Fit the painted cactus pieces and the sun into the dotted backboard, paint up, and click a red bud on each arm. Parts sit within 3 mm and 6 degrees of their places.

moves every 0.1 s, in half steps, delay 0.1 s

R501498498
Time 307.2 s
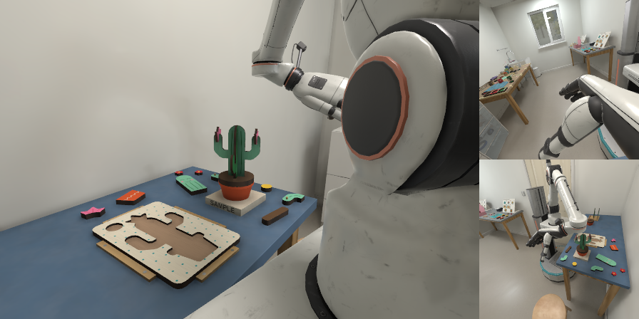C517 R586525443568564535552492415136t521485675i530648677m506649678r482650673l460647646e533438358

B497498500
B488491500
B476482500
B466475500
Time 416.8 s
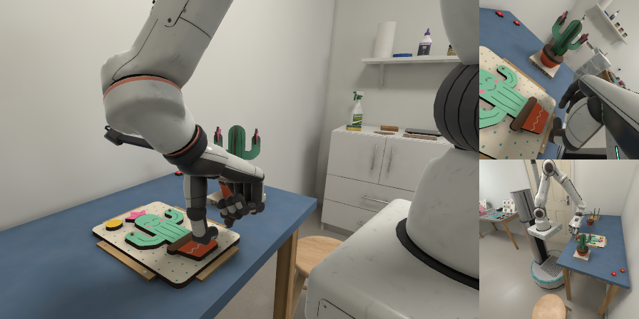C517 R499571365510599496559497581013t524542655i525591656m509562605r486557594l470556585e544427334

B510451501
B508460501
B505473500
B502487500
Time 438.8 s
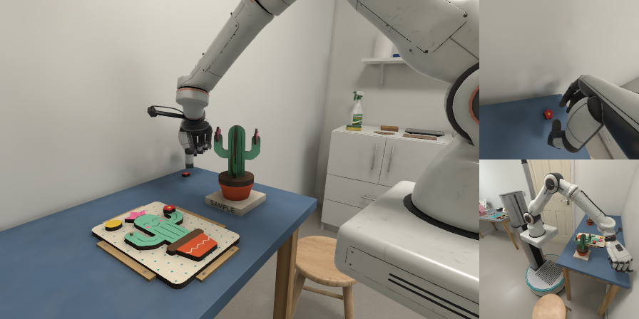C517 R459575469499600505485495599021t524537655i524596656m509562606r486557594l469555585e537451385

R489524504
R495520502
R500524500
R503522499
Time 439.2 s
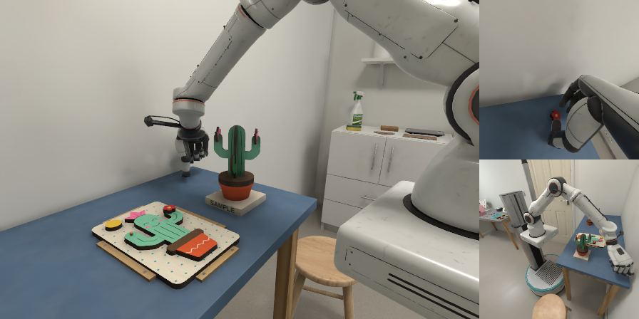C517 R458581470499600505486495599021t524537655i524596656m509562606r486557594l469555585e535455387

R503514499
R504512500
R504510500
R504508502
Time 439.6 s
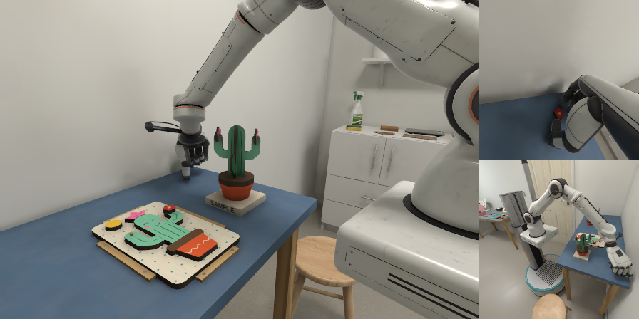C517 R458583470498600505486495599020t524537654i524596656m509562606r486557594l469555585e534456388

Rt499500501
hold
hold
R506498501t500505501i500495500
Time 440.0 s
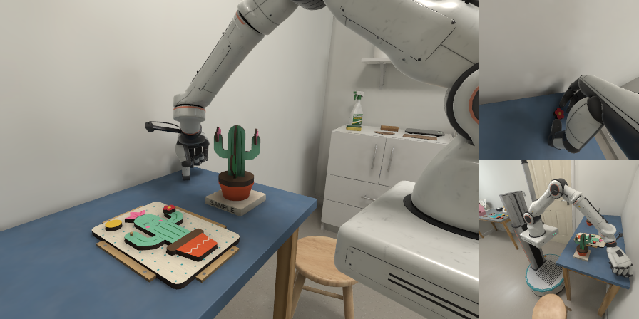C517 R457583470498600505486495599021t524537654i524596656m509562606r486557594l469555585e534456388

R509490500503498499500t501505501
R506490501i501495500
R503492499t500502500i500495500
Rt500502500i501495500
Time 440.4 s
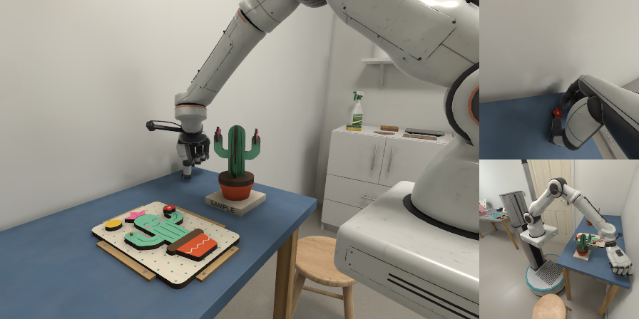C517 R458582470499600506485494599013t524542655i525590657m509562606r486557594l469555585e535455387

Rt500502500i501495500
Rt500503500i501495500
Rt500500499i500499499
Rt500502498i500498498m500500497r500501497l501501497
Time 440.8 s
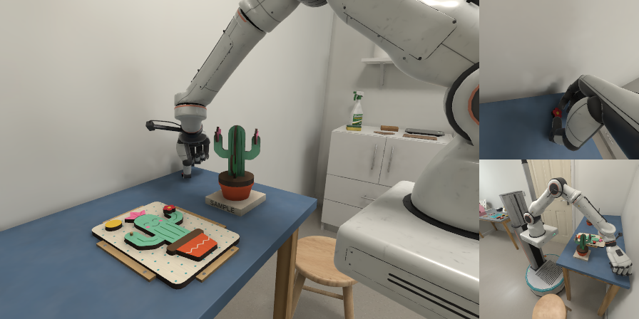C517 R458582470499600506485494599009t524544655i525586657m509562606r486557594l469555585e535455387

Ri500498498m500499495r500500496l501501496
Rt500503499i500497499r500500496
Rm500500495r500500496l501501496
R503494499m500500495r500500496
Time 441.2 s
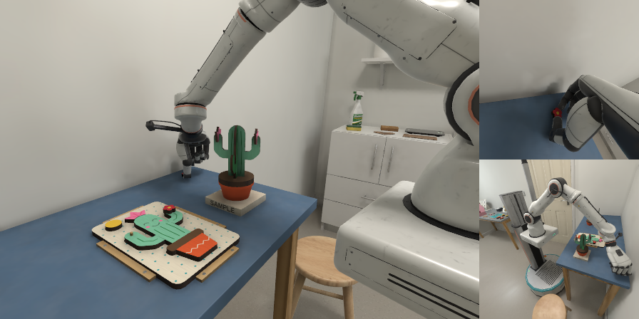C517 R458582470499600506485494599009t524544654i525586656m509562600r486557589l470556580e535455387

R500480496i501496499m500500496r500500496l500501497
R494462489m500500496r499501496l500501497
R481448465504498506500
R472448438509496513500i500497499m500501498r499502498
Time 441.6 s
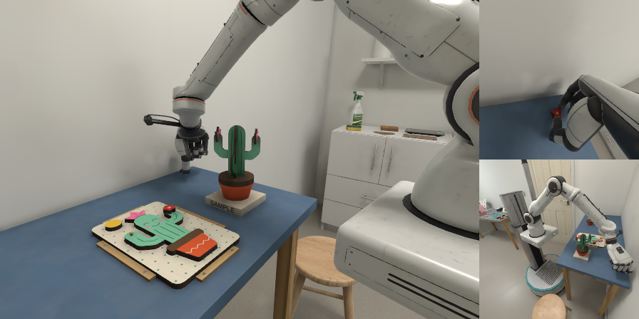C517 R456575467497600507484493598008t524544654i526585656m509562594r486558584l470558576e536450384

R467460419514496518500
R469474410517496521500t500504500
R474486409518494524500i501496499
R479492408516494527500r500501499l500500499
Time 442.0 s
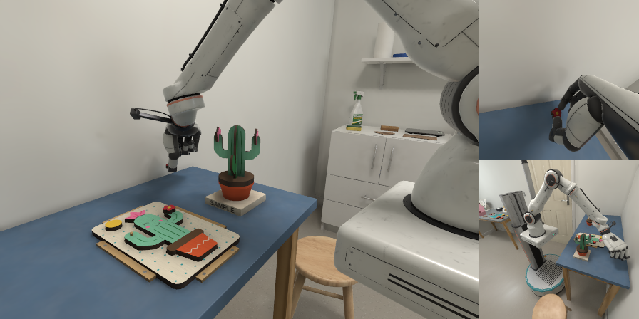C517 R448568449481596519483478596008t524544655i525585657m509563593r486559583l470558576e538443372

R484496402513492528500t501504498m500500499
R489498396510492527500
R490500394506492520500
R493502397501492512500
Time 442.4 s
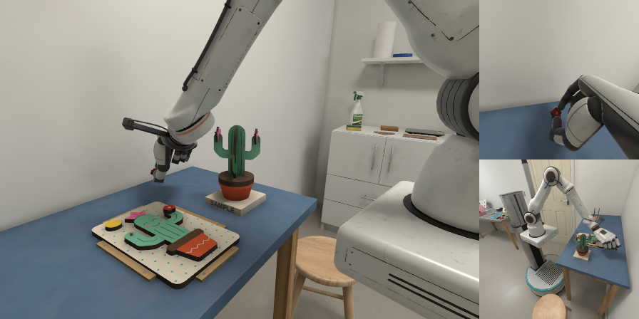C517 R444567427462589526483466593008t525544655i525585657m509563593r486560583l469558575e538440363

R494502395495490502500
R497498397490490493500
R499498398486492482500
R501498399484492473500
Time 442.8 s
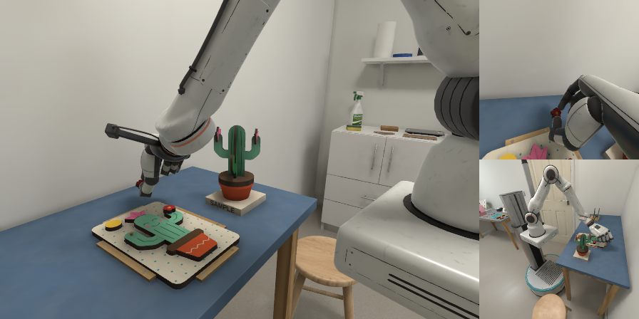C517 R443567404465592519476472593008t525544655i525585657m509563593r486560583l469558575e540437353

R505500399484492468500
R512502399485492466500
R519508403487492465500
R526512406489492466500
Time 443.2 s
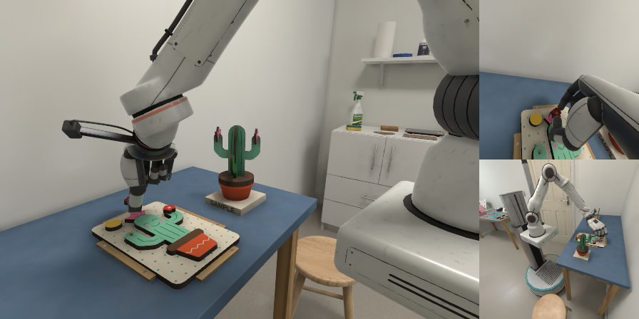C517 R446568382486599509467487594008t525544655i525585657m509563593r486560583l469558575e542435346

R523518427491494476500
R518524451493496486500
R514520475
hold
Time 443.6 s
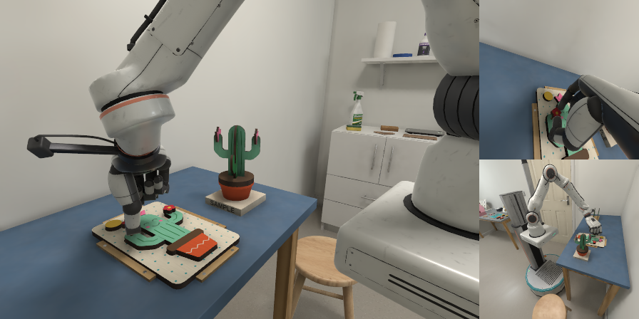C517 R450573370498600505464494593008t525544655i525585657m509563593r486560583l469558575e540436342

R503500499498498499500t500503499
Rt499502499i500497498m500500501r500500501l501500501
Rm500500502r500500502l501500502
R502500501500492500500t500502499m500500503r500499502
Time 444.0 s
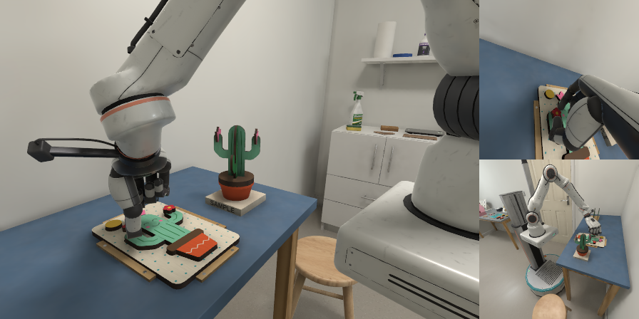C517 R450573369498600505463495593009t524544655i525585657m509563593r486559584l469558576e540436342

R502504501500482500500l501499501
R504506500500484500500
R504506500
R502506501
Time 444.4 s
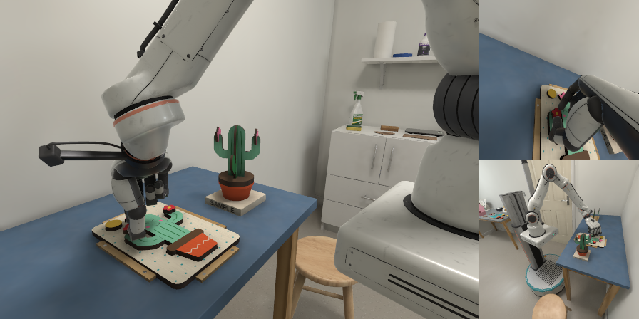C517 R450575370498600505454495589009t525544655i525585657m509562595r486559585l470557577e541435343

R502508501
hold
R502500501
hold
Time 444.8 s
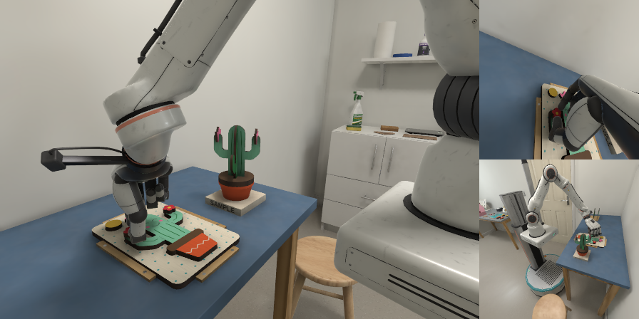C517 R450576370498600505454495589009t525544655i525585657m509562596r486558585l469557577e540436343

hold
Rm500500501r500500501l500500501
Rt500501500i500499500
Rt500499500i500501500m500500499r500500499l500500499
Rm500500499r500500499l500500499
Rt500498500i500502500
Rt500496500i499506500m500500503r500500503l501500502
Rt500498500i499506500m500499507r500498504
